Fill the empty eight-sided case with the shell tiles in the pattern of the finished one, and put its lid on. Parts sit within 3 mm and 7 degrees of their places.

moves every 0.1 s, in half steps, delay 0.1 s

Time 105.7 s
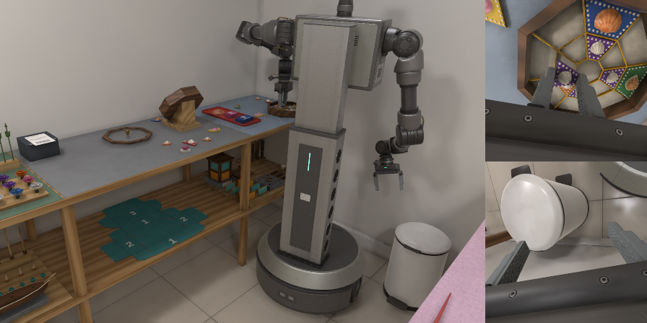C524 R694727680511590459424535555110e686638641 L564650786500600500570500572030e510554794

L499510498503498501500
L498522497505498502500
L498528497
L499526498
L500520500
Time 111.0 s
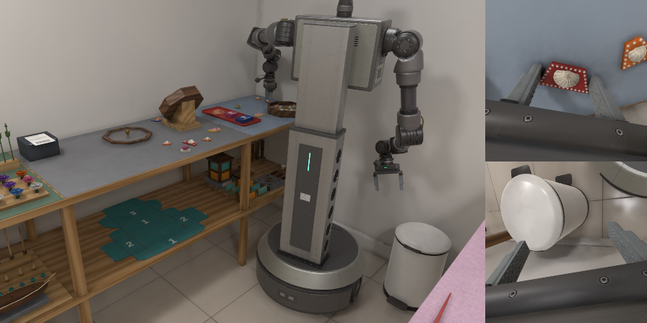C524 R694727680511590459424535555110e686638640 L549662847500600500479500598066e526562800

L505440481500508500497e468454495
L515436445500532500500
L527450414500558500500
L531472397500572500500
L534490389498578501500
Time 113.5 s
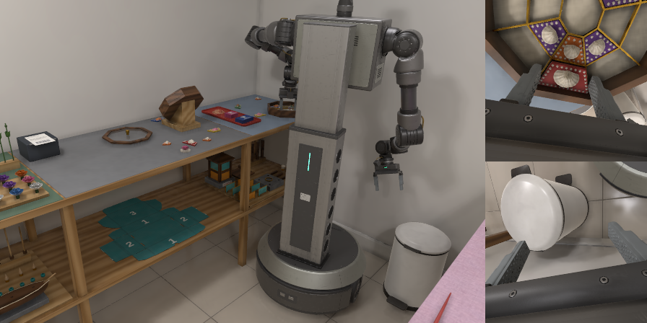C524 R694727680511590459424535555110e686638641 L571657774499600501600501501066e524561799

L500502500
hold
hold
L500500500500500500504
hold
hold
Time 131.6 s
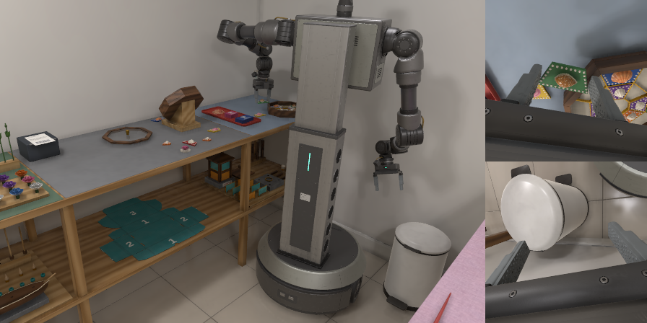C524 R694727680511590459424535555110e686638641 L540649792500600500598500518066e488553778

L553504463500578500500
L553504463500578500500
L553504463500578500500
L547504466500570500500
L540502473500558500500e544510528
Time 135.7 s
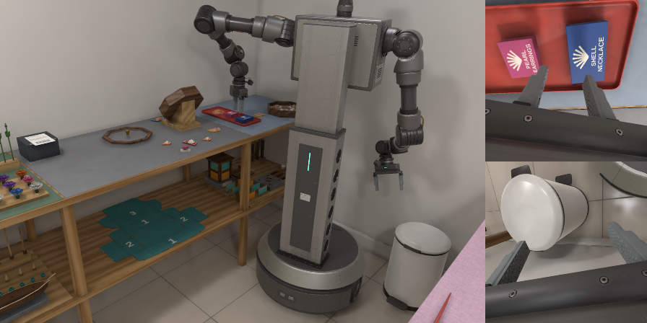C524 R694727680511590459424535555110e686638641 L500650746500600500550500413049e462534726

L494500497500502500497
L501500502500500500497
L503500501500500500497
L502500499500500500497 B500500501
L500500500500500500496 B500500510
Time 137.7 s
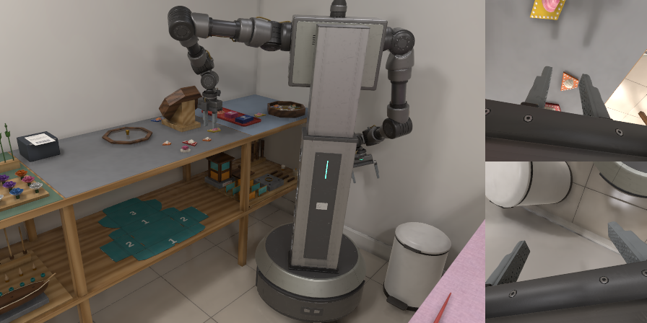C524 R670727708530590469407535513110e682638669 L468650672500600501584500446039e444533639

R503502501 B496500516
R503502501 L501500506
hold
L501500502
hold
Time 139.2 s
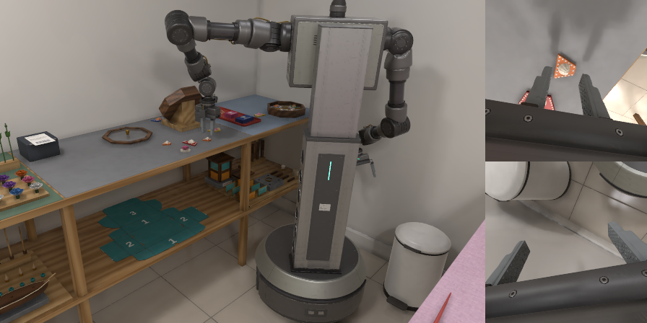C524 R670727709530590470407535511110e681638670 L468655670500600500585500448039e443537637

L500516500498498501500
L500530500498496501500
L498530501
L497524499500500500497
L500516500
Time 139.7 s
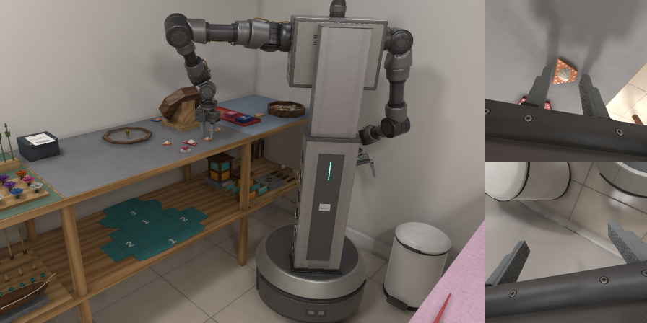C524 R670727709530590470407535511110e681638670 L467661670499600500586500449039e442540642

L502508499
L502504499500500500497
L500502500
L500500500500500500497
hold
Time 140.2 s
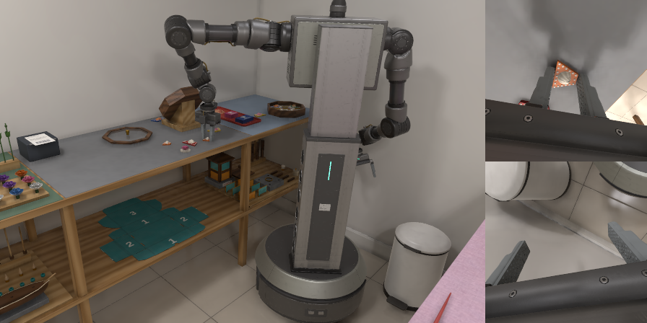C524 R670727709530590470407535511110e681638670 L468662670499600500586500449030e441541643

L500500500500500500497
hold
L501500502500500500497
L500498500500500500497
L500498500500500500497
L500500500500500500497
L501496502
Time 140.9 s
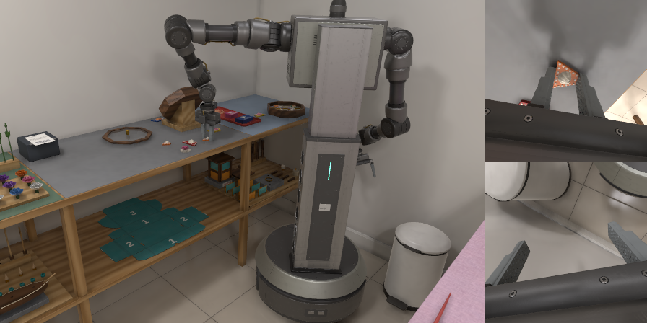C524 R670727709530590470407535511110e681638670 L467662670500600500586500449030e441541643

L502468508500500500497
L505440520500496500500
L514436554500488500500
L526448591500480500500
L538470619499474498500
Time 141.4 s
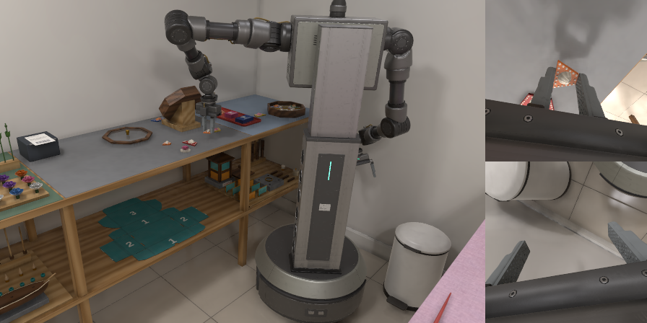C524 R670727708530590470407535512110e681638670 L470651678500600500589500454030e441537646

L545488628500472500500
L554498623500470500500
L561498620500470500500
L567496618500470500500
L571498616500472500500e533546647
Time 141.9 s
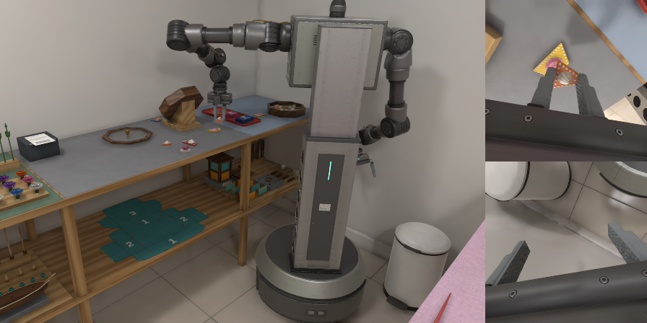C524 R670727709530590470407535511110e681638670 L485648714500600500598500481030e440552683

L573500613500472500500
L577498611501472502500
L582500605500480500500e566506637
L586500603500490500500e577484636
L586498603501496502500e585476626
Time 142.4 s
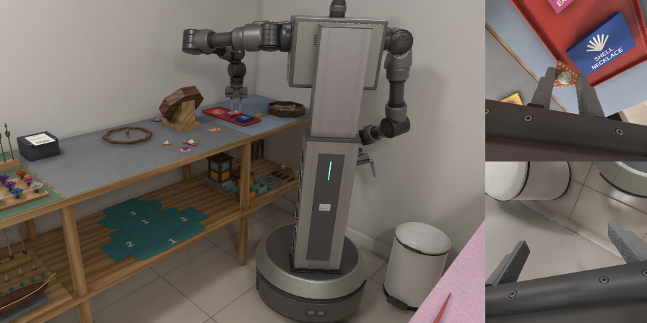C524 R670727709530590470407535511110e681638670 L506648743500600500600500501030e455556720

L588498599e590486610
L591500596e593498595
L594502594e596502584
L597502590e600504575
L600502588e605504567
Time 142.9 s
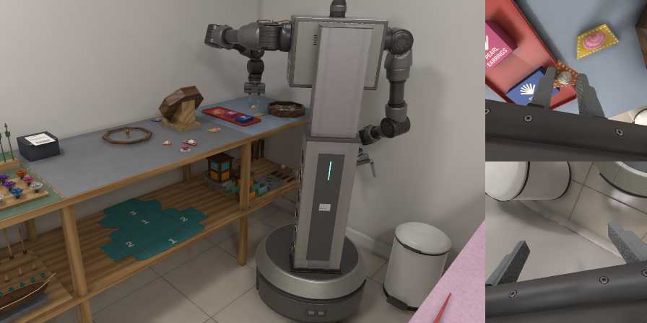C524 R670727709530590470407535511110e681638670 L530648769500600500600500502030e481555746

L603506584e612506560
L603508580
L595508570
L581508558
L560506542
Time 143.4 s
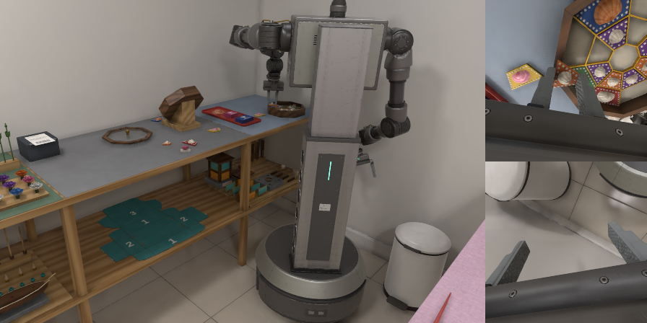C524 R670727709530590470407535511110e681638670 L554650787500600499600500501030e510557758

L540504526
L518502511
hold
L498500501
hold
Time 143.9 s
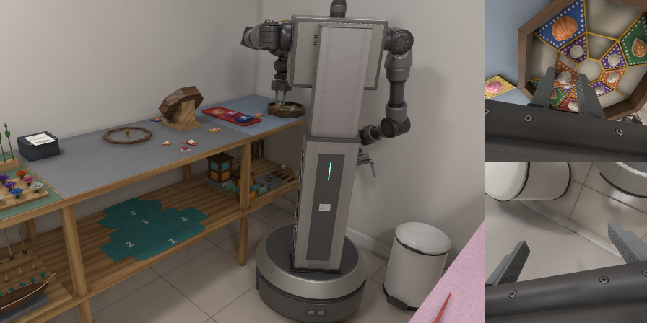C524 R670727709530590470407535511110e681638670 L561650792500600500600500501030e517557760

L500502500
L500512500502500499500
L497522502504500500500
L497526502
L498526501
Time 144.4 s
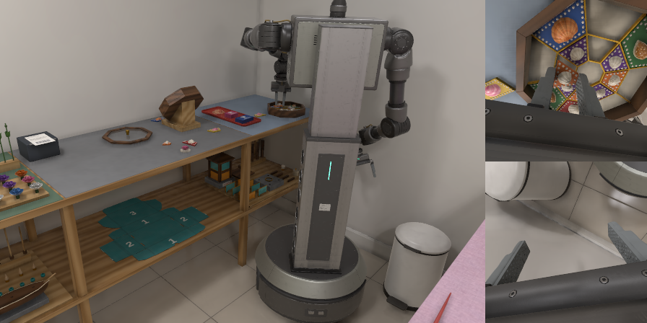C524 R670727709530590470407535511110e681638670 L561654793500600502600500501030e516560759

L500520500
L502512499
hold
L500502500
hold
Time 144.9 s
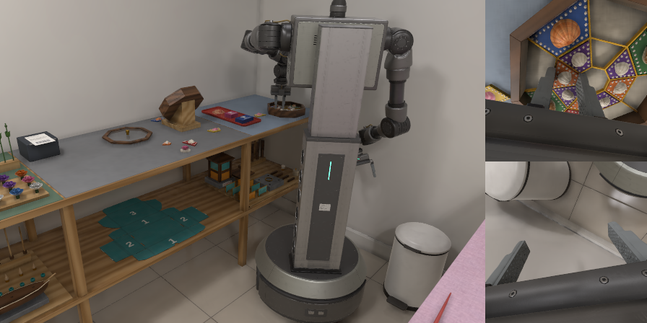C524 R670727709530590470407535511110e681638670 L561657793500600502600500501030e517562759

hold
L500500500500500500505
hold
hold
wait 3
L500470500
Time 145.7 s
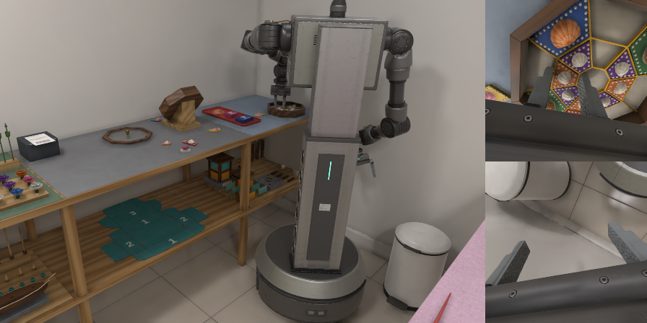C524 R670727709530590470407535511110e681638670 L561657793500600502600500501035e517562759

L498446497500500500504
L487454482
L472482463
L455496441
L439500422
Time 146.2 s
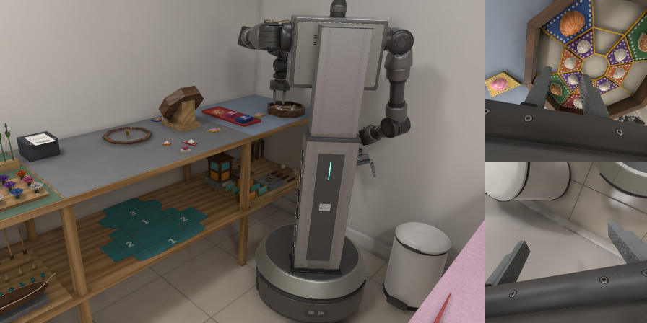C524 R670727709530590470407535511110e681638670 L557649787500600502600500501039e507557757

L429500407e406486468
L421500398e409476464
L422498395e409482457
L422500395e410494450
L420502396
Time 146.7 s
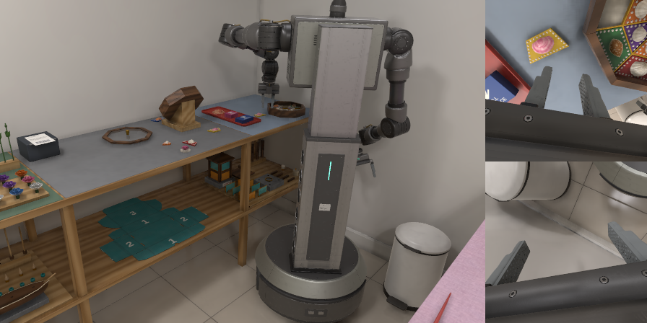C524 R670727709530590470407535511110e681638670 L536649759500600503600500501039e482554747

L418502397
L418500397
L419500399
L418500399
L416500400498502501500
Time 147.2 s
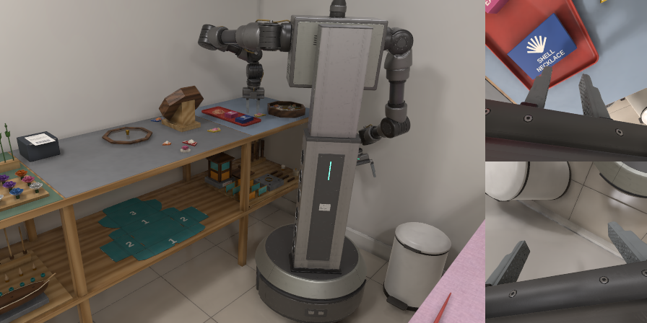C524 R670727709530590470407535511110e681638670 L514649731500600502600500501039e459555725

L416500400497506499500
L416500400497508499500
L415500403498508501500
L414500401498506501500
L413500402500506500500
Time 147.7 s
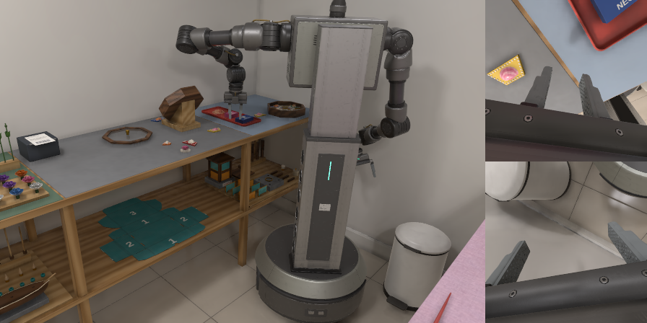C524 R670727709530590470407535511110e681638670 L491649705500600501600500495039e440552685

L412500405500508500500
Re502500499 L408500407498508501500e506458315
L408498410498508501500
L408500410500508500500
L404500412500508500500
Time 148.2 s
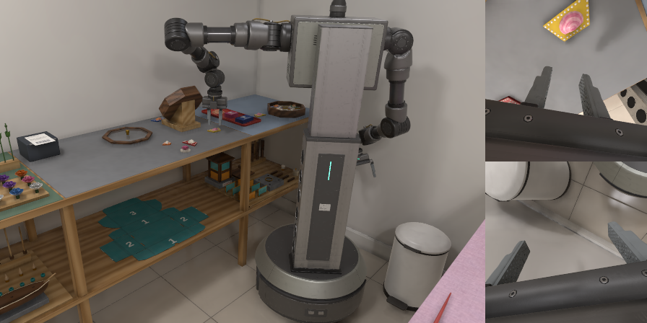C524 R670727709530590470407535511110e681638670 L467649680500600500599500489039e443541638

L401500414500508500500e546474391
L397500420498508501500e541480415
L395510428501508502500
L395520436501508502500
L401524448498506501500
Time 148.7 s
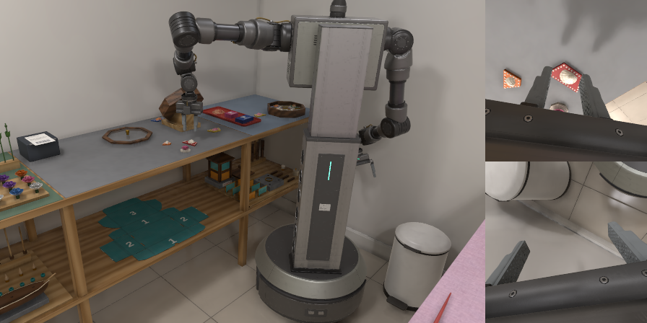C524 R670727709530590470407535511110e681638670 L442651661500600501599500483039e452537619

L413520464498506501500
L435514479e493512511
L456506491
L479502496
L493500499
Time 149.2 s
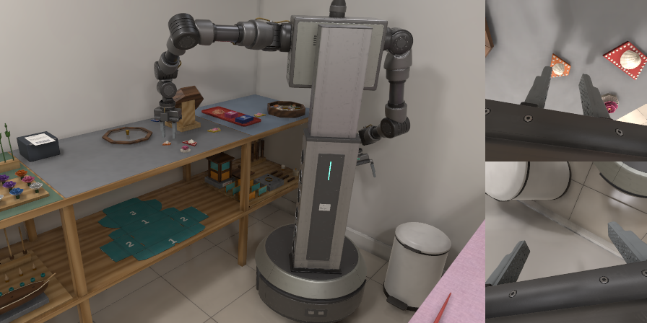C524 R670727709530590470407535511110e681638670 L424655654500600500598500479039e450539622

L500500500500502500500
hold
hold
L498514501
L497528502
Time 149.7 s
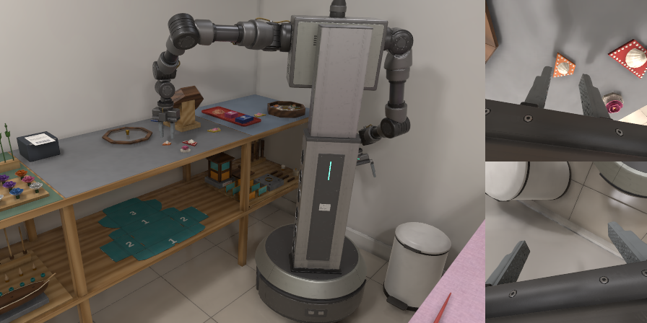C524 R670727709530590470407535511110e681638670 L424655654500600500598500479039e449539622

L498532504501498502500
L498526501499498503497
L502516499
L502508499500500500500
L501502502502500499497
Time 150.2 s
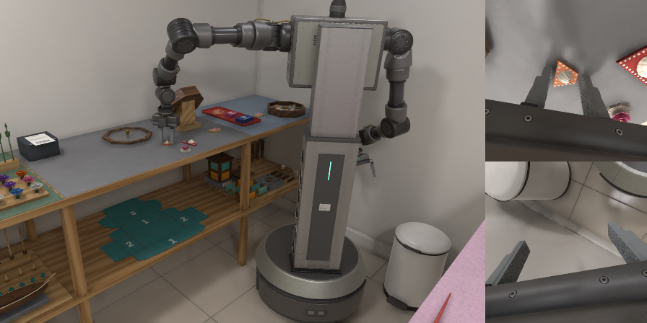C524 R670727709530590470407535511110e681638670 L424662654499600500598501479036e448543624

L500500500500500500497
L500500500500500500497
L502500499500500500497
L502500499500500500497
hold
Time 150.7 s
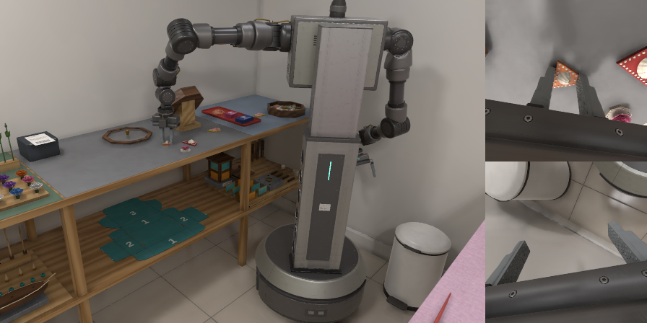C524 R670727709530590470407535511110e681638670 L424662654500600500598501479030e448543624

L500500500500500500497
L500500500500500500497
L500500500500500500497
L501494502500500500497
L507468505500500500497e508484486
L518442511500502500500
L549438530500510500497
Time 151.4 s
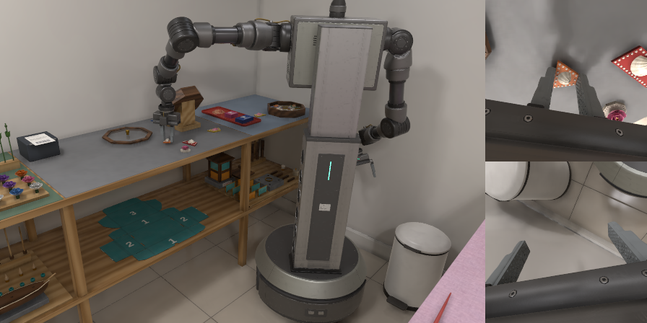C524 R670727709530590470407535511110e681638670 L426654656499600500598501478030e450539622

L581450550500518500500
L600472567500522500500e495490512
L606492573499524498500e482508533
L605500576499524498500e472520555
L608502577499524498500
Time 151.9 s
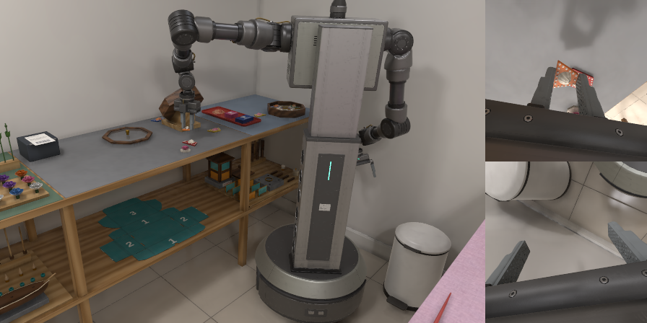C524 R670727709530590470407535511110e681639670 L453649674499600500591500458030e447537628

L606500578500524500500
L604500579500524500500
L605500583502524499500
L603500584499524498500
L599500586499524498500
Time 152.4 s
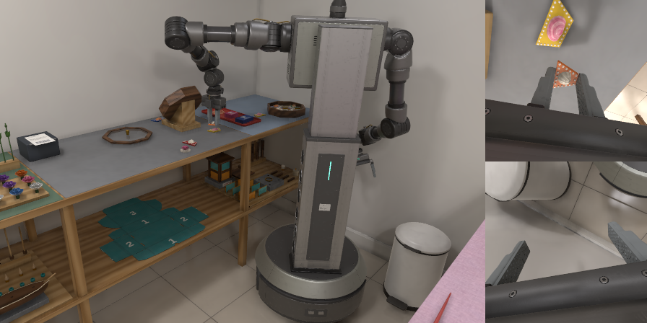C524 R670727709530590470407535511110e681639670 L481649696500600500579500439030e438546662

L598500587499524498500
L600500588500524500500e534546690
L598500587500524500500e554532685
L596500593500524500500
L593500592500524500500
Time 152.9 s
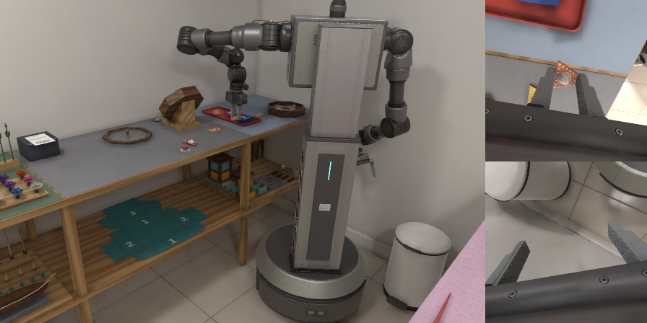C524 R670727709530590470407535511110e681638670 L504649717500600500566500424030e449557709

L593500595500524500500e591496639
L590500594500524500500e594486621
L589498597500526500500e592488602
L587498598500524500500e586494582
L587498600502524499500e589494572
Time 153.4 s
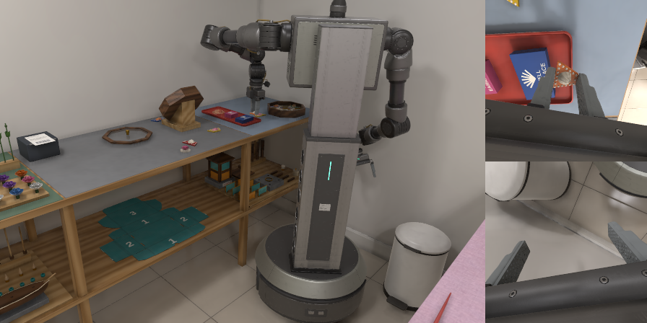C524 R670727709530590470407535511110e681638670 L528649743499600499547500412030e473555740

L584500600502524499500
L582500601502524499500
L582500603500524500500
L577500603500524500500
L576500606502524499500
